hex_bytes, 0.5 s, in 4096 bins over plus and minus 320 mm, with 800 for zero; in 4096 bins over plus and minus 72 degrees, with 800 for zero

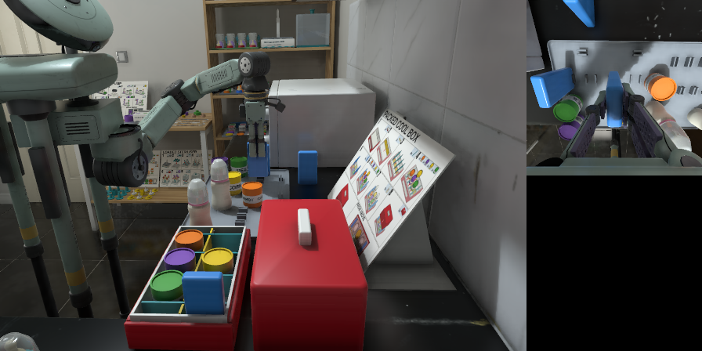R -27 315 1061, 0 100 0, -5 0 -100, 20. Base. Camera 451, -1 35 94, 100 3 0

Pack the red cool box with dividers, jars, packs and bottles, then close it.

7B399061A800800800E98800800800
